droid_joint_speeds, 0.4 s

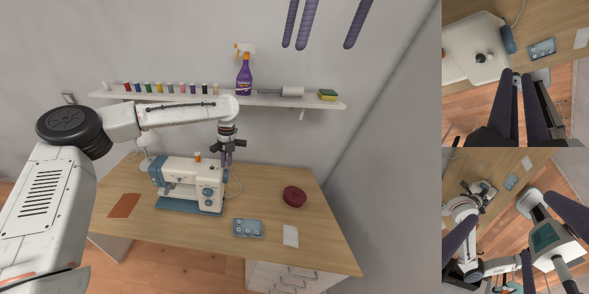R joints 165 1 29 50 62 -161 95, 503 -107 792, 0 0 -100, 0 -100 0, 116. L joints 115 27 75 90 -35 -105 88, 615 60 364, 0 -1 -100, -8 -100 1, 18. Torso joints 760. Camera 142 12 794, 80 12 -59, 14 -99 0

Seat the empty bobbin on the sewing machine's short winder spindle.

[0.00, 0.00, 0.00, 0.00, 0.00, 0.00, 0.00, 0.00, -0.05, 0.20, -0.05, -0.12, -0.05, -0.06, -0.12, 1.00, 0.000]
